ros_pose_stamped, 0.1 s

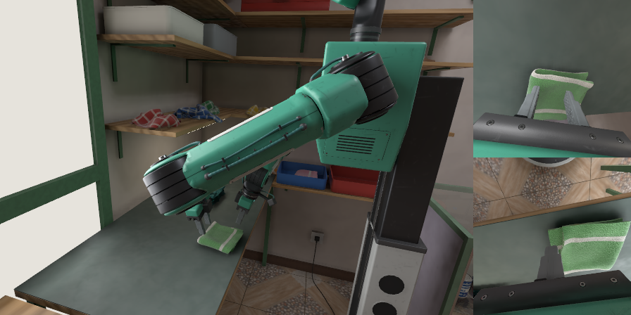R 388 -62 858, 28 -1 -96, -2 100 -1, 0. L 488 43 869, -15 -25 -96, 3 -97 25, 43. Base. Camera 141 830 1387, 28 -92 -28, -95 -31 5
right_pose: {position: {x: 0.3878, y: -0.0622, z: 0.8581}, orientation: {x: -0.011, y: 0.990, z: -0.005, w: 0.141}}
right_gripper: {position: 0.0000}
left_pose: {position: {x: 0.4883, y: 0.0427, z: 0.8687}, orientation: {x: 0.989, y: 0.004, z: -0.078, w: 0.128}}
left_gripper: {position: 0.0427}
base: {forward: 0.0000, left: 0.0000, turn_left: 0.000}

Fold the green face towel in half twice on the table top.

right_pose: {position: {x: 0.3876, y: -0.0479, z: 0.8593}, orientation: {x: -0.011, y: 0.990, z: -0.005, w: 0.141}}
right_gripper: {position: 0.0030}
left_pose: {position: {x: 0.4826, y: 0.0078, z: 0.8670}, orientation: {x: 0.994, y: 0.009, z: -0.082, w: 0.076}}
left_gripper: {position: 0.0356}
